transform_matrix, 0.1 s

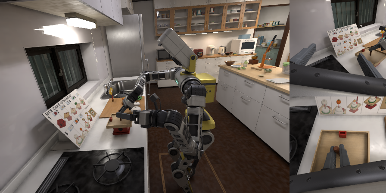R 527 84 139, 68 24 -70, 34 -94 0, 11. L 399 413 317, 88 -46 -7, -45 -81 -37, 110. Base. Camera 285 965 622, 6 -92 -38, -100 -3 -7
right matrix: 0.653 0.342 0.676 0.527 0.240 -0.940 0.244 0.084 0.719 0.003 -0.695 0.139; gripper: 0.011
left matrix: -0.117 -0.455 0.883 0.399 -0.354 -0.812 -0.465 0.413 0.928 -0.367 -0.066 0.317; gripper: 0.110
base: 0.000 0.000 0.000

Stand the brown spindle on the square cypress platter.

right matrix: 0.652 0.343 0.676 0.527 0.241 -0.939 0.244 0.083 0.719 0.003 -0.695 0.139; gripper: 0.032
